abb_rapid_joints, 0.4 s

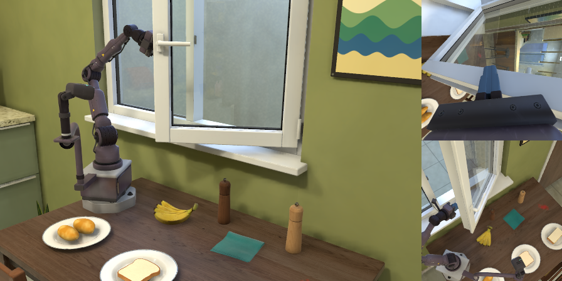R joints 48 -41 23 91 24 64 -92, 261 35 674, 86 -21 -46, 43 -16 89, 0. Camera 680 -1630 802, -13 95 -28, 99 14 2
MoveAbsJ [47.8,-40.9,22.7,90.6,23.6,64.2,-91.9], vmax, fine, tool0;
g_MoveTo 0.0;

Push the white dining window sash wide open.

MoveAbsJ [45.8,-34.6,10.8,94.4,24.6,59.5,-100.5], vmax, fine, tool0;
